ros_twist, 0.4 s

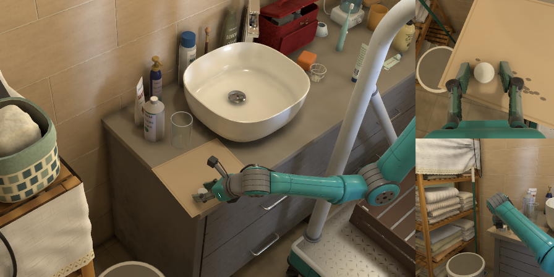R 793 -417 24, 18 -68 -71, -97 -26 0, 48. Camera 1556 333 1340, -50 -49 -71, -75 66 7

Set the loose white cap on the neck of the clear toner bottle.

twist: {linear: {x: 0.001, y: 0.000, z: -0.007}, angular: {x: 0.00, y: 0.00, z: 0.00}}
gripper: {position: 0.025}
